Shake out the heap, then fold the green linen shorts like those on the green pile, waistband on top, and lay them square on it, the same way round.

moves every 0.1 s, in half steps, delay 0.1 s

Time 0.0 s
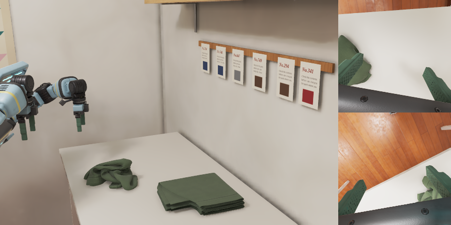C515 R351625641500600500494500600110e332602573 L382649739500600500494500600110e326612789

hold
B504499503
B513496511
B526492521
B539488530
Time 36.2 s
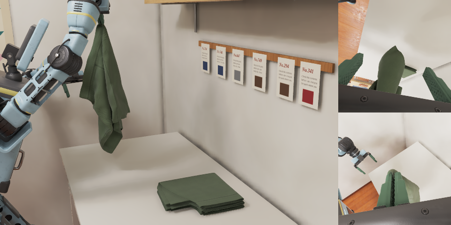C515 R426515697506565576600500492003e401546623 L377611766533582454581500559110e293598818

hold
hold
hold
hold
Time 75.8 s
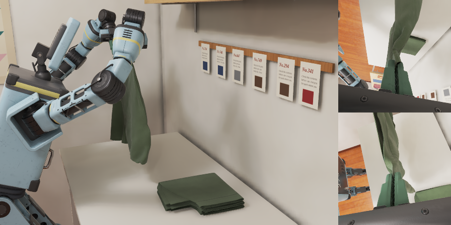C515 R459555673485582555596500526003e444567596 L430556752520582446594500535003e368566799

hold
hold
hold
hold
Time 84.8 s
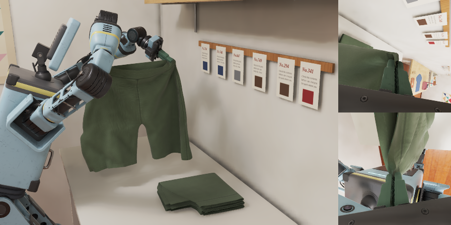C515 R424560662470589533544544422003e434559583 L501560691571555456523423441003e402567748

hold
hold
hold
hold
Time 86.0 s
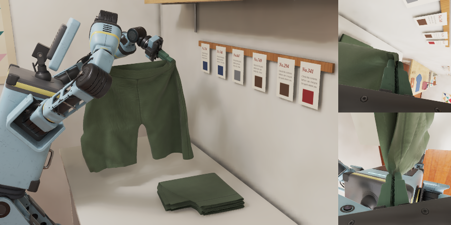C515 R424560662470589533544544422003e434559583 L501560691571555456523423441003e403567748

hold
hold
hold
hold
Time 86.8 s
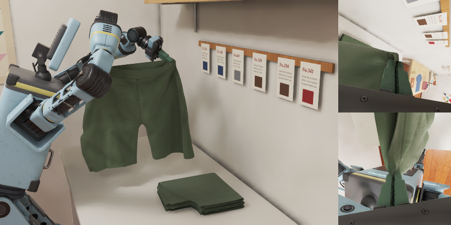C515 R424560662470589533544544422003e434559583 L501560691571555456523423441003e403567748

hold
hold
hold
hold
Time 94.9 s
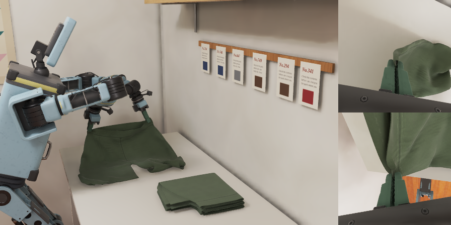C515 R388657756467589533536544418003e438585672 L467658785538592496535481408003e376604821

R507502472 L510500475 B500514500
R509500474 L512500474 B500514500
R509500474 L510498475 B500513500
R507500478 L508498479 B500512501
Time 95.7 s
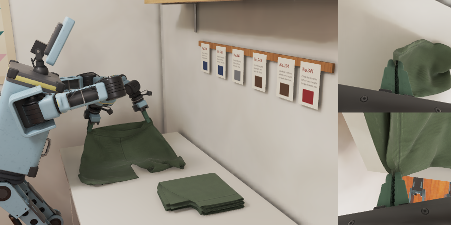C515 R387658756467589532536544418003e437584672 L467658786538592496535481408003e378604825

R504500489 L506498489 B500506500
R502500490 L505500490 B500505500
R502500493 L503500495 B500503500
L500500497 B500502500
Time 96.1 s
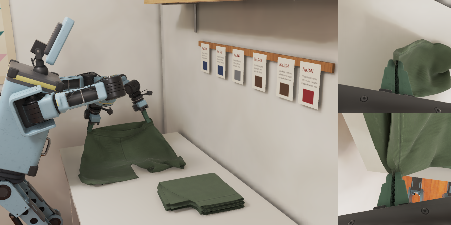C515 R387658756467589532537544418003e437584672 L467658786538592496535481408003e379604826

hold
hold
R500498500500500500500 L500500500
hold
hold
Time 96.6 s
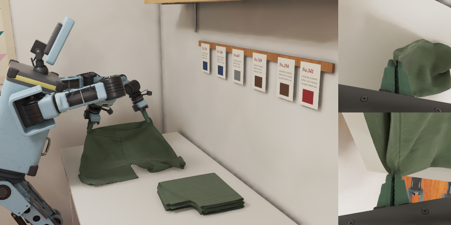C515 R388658756467589532537544418003e437584672 L467658786538592496535481408003e379604826

hold
hold
Re503512497
Re508534493
Re511560491
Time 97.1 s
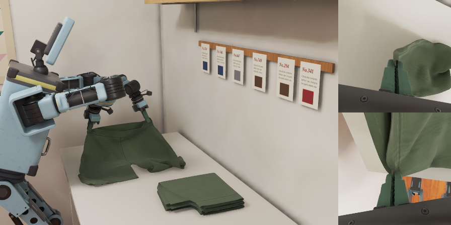C515 R388657756467589532537544418003e437585672 L467658786538592496535481408003e379604826

Re511568488
Re506570492
R499502498e503570492
Re499568496
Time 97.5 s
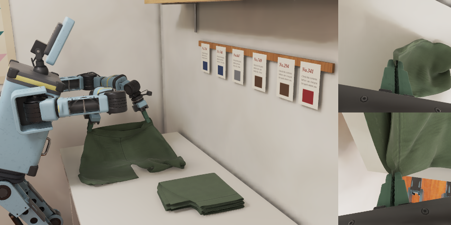C515 R388657756467589532537544418003e439599669 L467658786538592496535481408003e379604826

Re496570498
Re492570499
Re489570502
R498504507499500498500e489550512 L498504507500500500500
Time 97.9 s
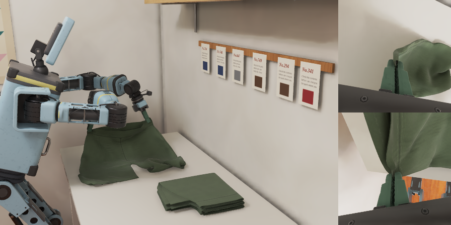C515 R388657756467589532536544418003e438614668 L467658786538592496535481408003e379604826

R493514517496502498500 L493512517498502501500
R488522529493502498500 L490520531497502503500
R485532540492502497500 L485532540497504505500
R483538544492504497500 L484538546497504505500
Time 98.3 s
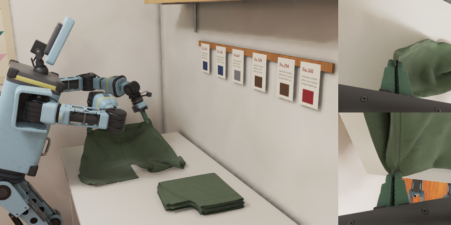C515 R386661761469590529536540416003e436621673 L465661790537593494534480408003e377606829

R483540544492504497500 L484540546498504504500
R484540543495504497500 L483540544498502504500
R484540543495504497500 L483540544498502504500
R484542543495502497500 L484542543497502503500
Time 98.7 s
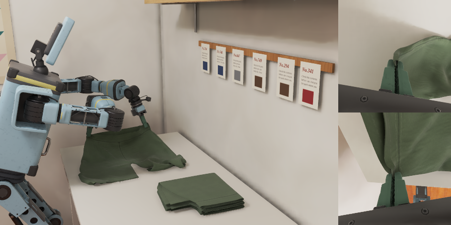C515 R382670770472593525535534413003e432623686 L461670800533594491533480408003e372610833

R484544543496502498500 L486544542498502501500
R485544540 L486544542e484514512
R486544539 L485544540
R486544539 L485544537
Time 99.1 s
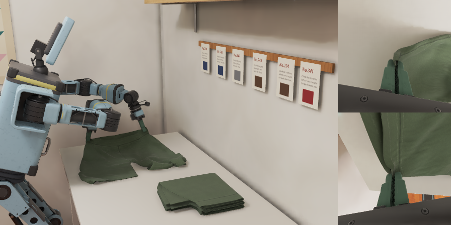C515 R379680780473594523534531411003e426627695 L458680809532594490532479408003e368615836

R485546537 L485548537
R486548536 L486548539501500502500
R488550535 L486550536
R488544529 L490544531
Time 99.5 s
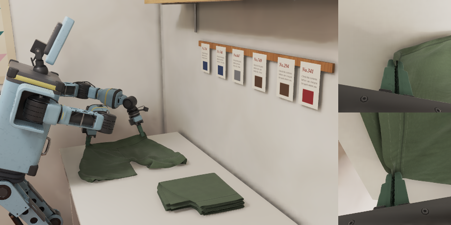C515 R376690788473594523534531411003e420632702 L455690817531594490532480408003e364619838

R490532522 L493532522
R495520512 L496518514
L497508505
hold
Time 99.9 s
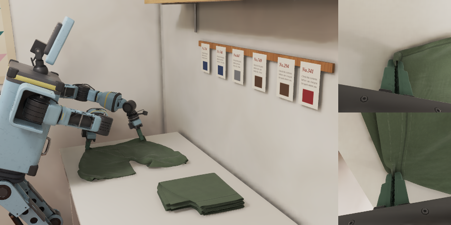C515 R374697792473594523534532412003e415635707 L454696822531594490532479407003e363623838

L500502500
hold
hold
R500502500500500500524 L500502500500500500524
hold
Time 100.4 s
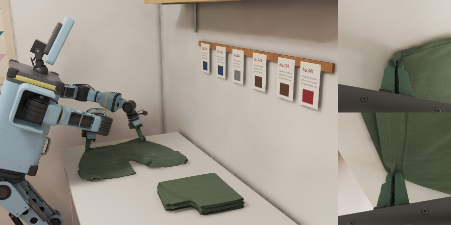C515 R374696792473593523534532412003e414635707 L453696822531594490532480408003e363623838

hold
hold
hold
hold
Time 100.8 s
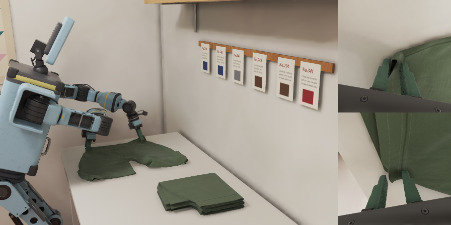C515 R374697792473593523534532412027e414635707 L453697822531594490532480408027e363623838

R500494503500500500507 L500492503500500500507
R498480507 L497478508
R497460508500500500504 L496460514500500500504
R497436505 L495438515e490462519
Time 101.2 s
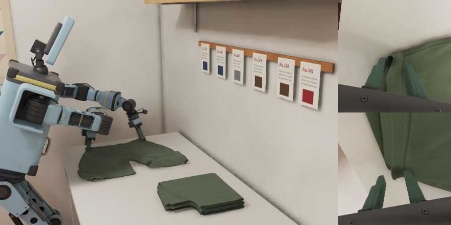C515 R374694793473593523534532412038e414634707 L453693823531594490532480408038e362622839

R500428500 L495428512
R502444496 L495438507500498500500
R505464490499500498505 L497454500498496501505
R508474482497498500500 L497464497500490503500
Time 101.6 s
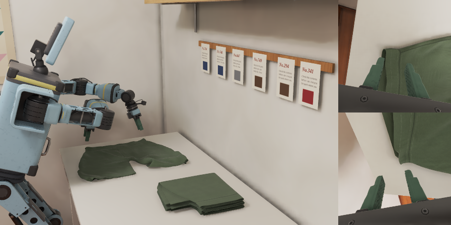C515 R374681792473594523534532412043e417628708 L452680825531594490533480408043e360615843

R512476471498496501503 L498468494501486504503
R515480460500494500500 L496472493501480507500
R519482452497494500500 L496472490499476508500
R522484446497492500500 L494476490499472508500
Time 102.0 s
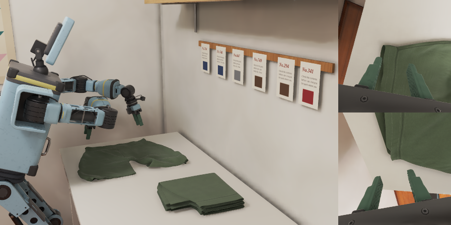C515 R377676785473594521537531412046e422626703 L451673824529596494545481413046e360611843

R524486439497492500504 L494478490499468508504
R525488435497490500500 L492478488501468510500
R526490432496490498500 L492480488501466510500
R527492431497490497500 L495482488499464508500e515482490
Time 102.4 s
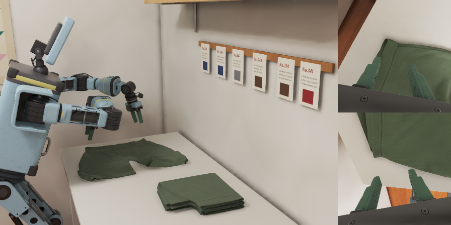C515 R382673772472594518543529414050e428624693 L450668821522597500566485426050e363608842

R526492429497490497504 L494486490498466507504
R526492429496490498500 L495486491498466507500
R527492431496488498500 L496488490498466507500
R525494435499488498500e518484442 L498488491497470505500
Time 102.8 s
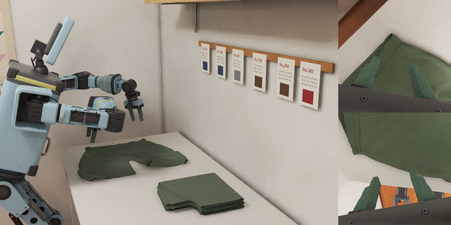C515 R388671756473595514550526417054e434623680 L448665819516599505584489447054e365605840

R524494439500490497500 L498490494497472505500
R522494440499490496500 L499490496495472504500
R522496440497488497503 L502490496496472501503
R522496440499486496500 L502490496496474501500
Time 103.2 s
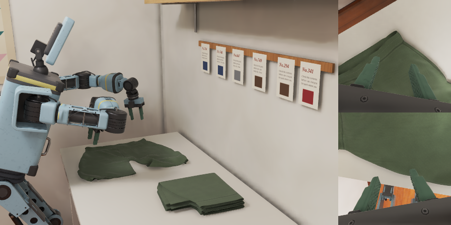C515 R394670743474596511558524422054e437620667 L448662818512599505594490467054e368604838

R522496440499484496500 L502490496497474503504
R522494440499484496500 L502490496497474503500
R524496439499484496500 L502492496496472501500e505490496
R522496438500484494500 L500492497497472500500
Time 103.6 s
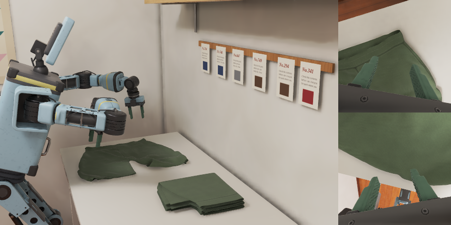C515 R399669729477597508567522429057e438618654 L448660817510599504599491487059e369604837

R522496438500482494503 L499492496497474500500
R524496436500480494500 L500494494497474500500
R524498436499480493500 L500496497496472501500
R524500436499480493500e486482438 L502498499496472501500
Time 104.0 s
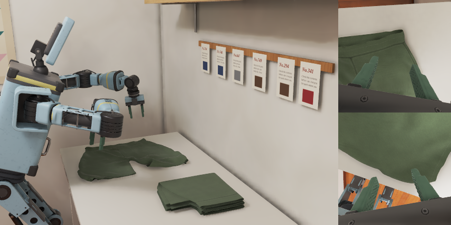C515 R404668715480598506577519440060e437615640 L449659816509600504599491508059e370603836

R522500440499482496500 L502498499497474500503
R517498453500486497500 L499498498499480498500
R512500468500490497500 L499500498500488500500
L501500502500494500500
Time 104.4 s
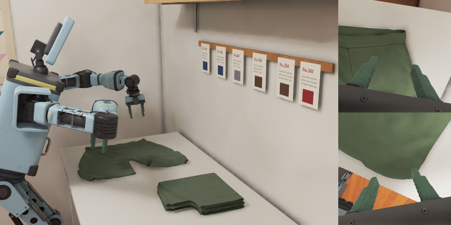C515 R408668704483599504585516450060e434613627 L449658816508600503596491525062e370603836

hold
hold
R500500500
hold
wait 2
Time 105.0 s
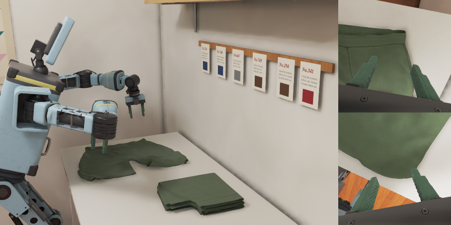C515 R409668703484599503586516451060e433612625 L449658816508600504596491527062e370603836

hold
L496500498
hold
L497500500
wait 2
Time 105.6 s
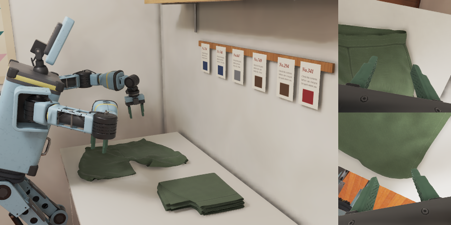C515 R409668703484599503585516450060e433612625 L448658816508600504596491527062e370603836

hold
B505500500
B518500500
B534500500
L508506503498500501500 B546500500
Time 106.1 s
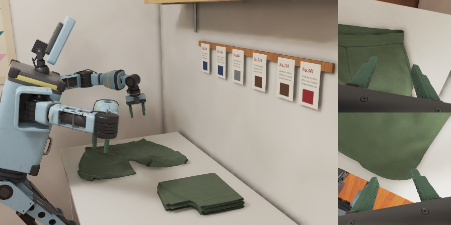C515 R412667704485599503586515451060e436612626 L451657817509600504596490527062e372603837

B549500500
B544500500
L496496498 B533500500
B517500500
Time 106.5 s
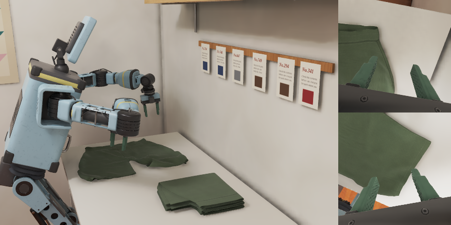C515 R433668712484599503585516450060e455612633 L472659825508600503596492527062e391603845

hold
hold
hold
hold
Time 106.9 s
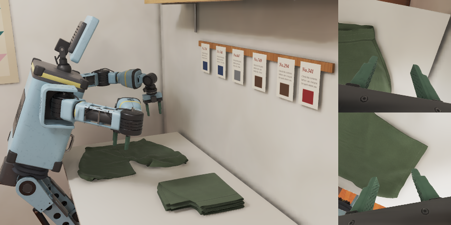C515 R434667712484599503586515451060e459612635 L473658825508600503596491527062e395603846

hold
hold
hold
hold
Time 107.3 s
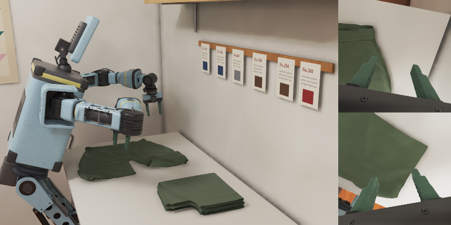C515 R434668712484599503585516451060e459612635 L474658825508600503596491527062e395603846

hold
R520502504500494497500 L497506500
R539504508500486494500 L492512497498498501500
R560506514500480494500 L486518496
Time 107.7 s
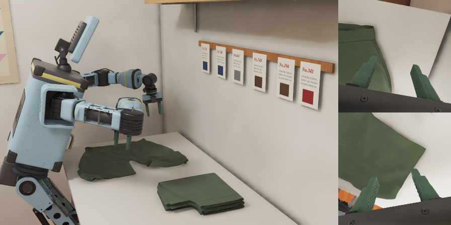C515 R437668713485599503587514453060e459612635 L473659825508600503596491527062e395603846

R577508518501474492500 L483522496500498503500
R584508517502472490500 L483526496500496503500
R587508517502472490497 L482526495500496503500
R585508518501472489500e509492522 L482526495498498504500
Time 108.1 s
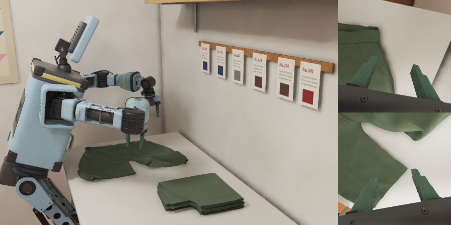C515 R454670717491600501595509471060e460612638 L470664824506600503595493529062e393605847

R584510520501470489500e510490526 L482526495497498503500
R585510518502470490500 L482526495498496501500
R585508518502472490500 L482526495500496503500
R585508518501472489500 L482524495498498504500
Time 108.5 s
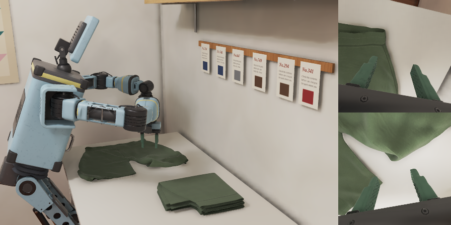C515 R473672721498600501600502493057e462611643 L466670823504600502595495531062e391608849

R584508520501472489500 L482524495498498504500
R584508520502472490500 L482526495
R587508520502470490497 L482526495498498501500
R585510518501470489500 L482524495498496501500
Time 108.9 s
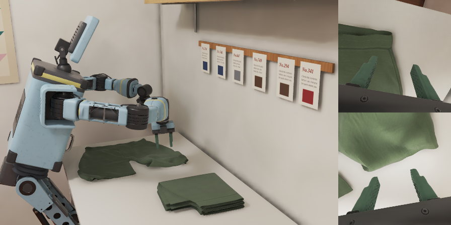C515 R492674725506600502599494514056e463611650 L462675822502600501594498533062e390611850

R581508519501472489500 L483524496500496503500
R567506516502478490500 L486520496500498503500
R547504512502484493500 L489514496
R524504506 L493508498498500501500
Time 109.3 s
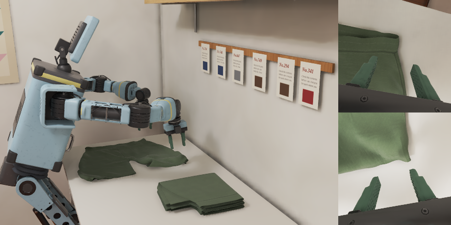C515 R508675729512599504594487533054e465612658 L458680821500600500594499535062e388613851

hold
R500500500
hold
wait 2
R511502506502500499500 L500502500500500500497
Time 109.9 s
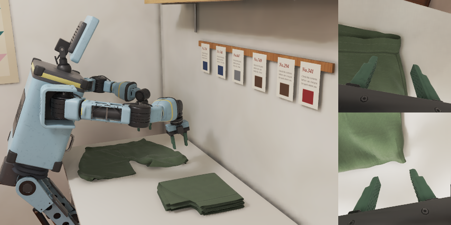C515 R510676729513599505593486534054e465612660 L458681821500600500594500535062e388614851

R526506514502498496496 L500506503500498500496
R535514522502498496500 L498512504
R542520527502500496495 L497516505e497500503
R542522524502500493500 L494518505
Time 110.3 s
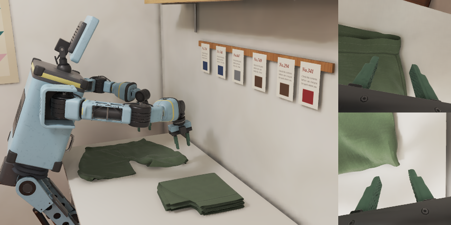C515 R515677732515599506592484535050e465613664 L457682821500600500593500536058e387614851

R540524521502500493500 L495516504
R531526518502500496500 L495518504
R523530514502500496500 L497520505502500499497
R515534508 L498520504
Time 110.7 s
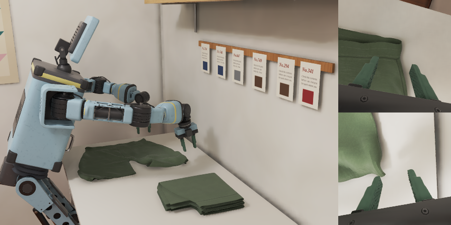C515 R523682737518598507592481535048e464616674 L456686822500600500593500536058e387615851

R510536505 L497520503
R504540502 L497524503
R500544500 L497526503
R496532498500500500500 L498520501
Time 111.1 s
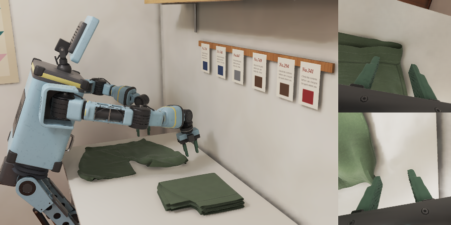C515 R525691738519598507591479535048e463620679 L456691823500600500593500536055e386618851

R485518495498500504500 L498516501
R470508487497500508500 L500512500
R456506483495500512500 L500510500
R456502483496500514500 L502506499
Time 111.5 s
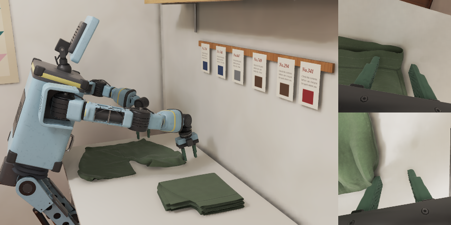C515 R522696737516598506592483535048e462623678 L456695823500600500593500536055e386619851

R463500488496500511500
R479500492498500507500 L500500500
hold
R500500500498500501500
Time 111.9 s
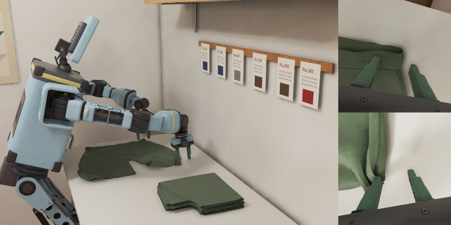C515 R514696734509600504593490535048e463623673 L456695823500600500593499536055e386620851

hold
R500500500
hold
R500498500500502500500
R498490501500508503500
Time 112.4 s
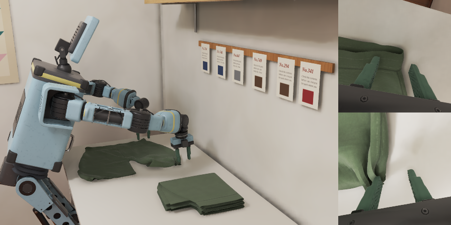C515 R514696734508600503593491535048e463623673 L456695823500600500593499536055e386620851

R496478501500514506500
R491474505500518506500
R484476506498518507500
R473488508498510504500
